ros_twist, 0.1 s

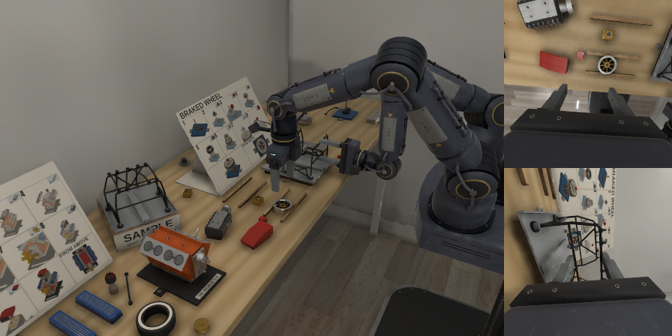R 510 3 103, 100 0 2, -2 0 100, 53. L 502 300 146, 0 0 -100, 1 -100 0, 78. Base. Camera 43 1166 751, 47 -73 -50, -85 -53 -3

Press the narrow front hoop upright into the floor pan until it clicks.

right_twist: {linear: {x: 0.002, y: 0.000, z: 0.058}, angular: {x: 0.01, y: -0.09, z: 0.00}}
right_gripper: {position: 0.043}
left_twist: {linear: {x: 0.000, y: 0.000, z: 0.000}, angular: {x: 0.00, y: 0.00, z: 0.00}}
left_gripper: {position: 0.078}
cmd_vel: {linear: {x: 0.000, y: 0.000}, angular: {z: 0.00}}
